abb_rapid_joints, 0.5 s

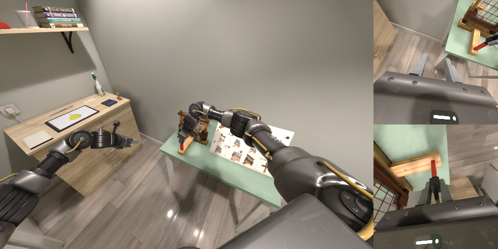R joints 72 28 -76 63 -67 -14 80, 679 -228 911, 27 21 -94, -61 79 0, 21. L joints 65 19 -62 67 -48 -20 -111, 732 62 978, 50 -50 -70, -70 -71 1, 43. Torso joints 815. Base. Head -23 39. Camera 129 -34 1522, 71 -30 -63, -39 -92 0
T_ROB_R: MoveAbsJ [71.7,27.6,-76.4,63.4,-66.5,-14.2,80.0], vmax, fine, tool0;
T_ROB_R: g_MoveTo 21.2;
T_ROB_L: MoveAbsJ [64.8,18.9,-62.5,67.2,-48.5,-19.6,-111.4], vmax, fine, tool0;
T_ROB_L: g_MoveTo 43.0;
Set_torso [814.7];
Set_base [0.0,0.0,0.0];
Set_head [-22.8,39.2];

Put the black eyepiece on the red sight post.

T_ROB_R: MoveAbsJ [70.5,27.2,-76.8,62.0,-64.8,-14.2,78.6], vmax, fine, tool0;
T_ROB_R: g_MoveTo 0.1;
